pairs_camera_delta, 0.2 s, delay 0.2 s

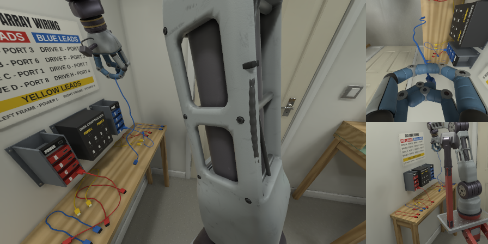R -241 -174 493, 6 63 77, -99 -8 14, 0, tips 18 -4 131, 18 5 131, -18 -22 98, -18 9 124. Base. Camera 1414, 0 -86 -51

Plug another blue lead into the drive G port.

position x=-9 y=+15 z=-22 rotation rx=-0.3 ry=+28.4 rz=+16.9 grip=+1 thumb thumb_x=+0 thumb_y=+27 thumb_z=-26 index index_x=+0 index_y=-39 index_z=-42 middle middle_x=+0 middle_y=+8 middle_z=+27 ring ring_x=+0 ring_y=+18 ring_z=-23 | base forward=+0 left=+0 turn_left=+0.0
